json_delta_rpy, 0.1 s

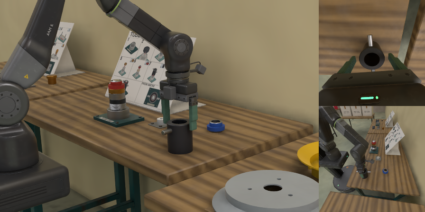R 493 -204 85, 0 0 -100, 9 -100 0, 98. Base. Camera -432 -1356 523, 58 78 -25, 80 -60 -4

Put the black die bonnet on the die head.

{"arm": {"position": {"x": -0.3, "y": -0.3, "z": -2.2}}}
